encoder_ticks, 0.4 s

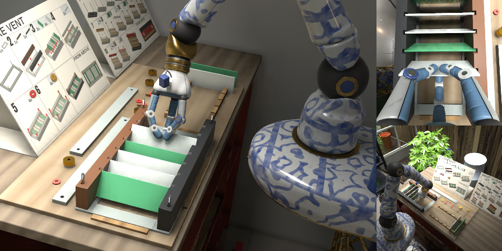R joints -12 25 -16 124 54 50 -15, 429 121 79, -2 52 -85, 86 -42 -28, 5, tips 0 -12 147, 9 4 146, -8 4 147. Torso joints 537. Camera 147 1092 707, 19 -84 -51, -96 -28 9
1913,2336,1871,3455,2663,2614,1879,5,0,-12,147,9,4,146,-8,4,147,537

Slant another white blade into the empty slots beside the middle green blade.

1911,2351,1885,3462,2688,2592,1862,0,0,-7,144,-1,3,141,6,-3,140,537
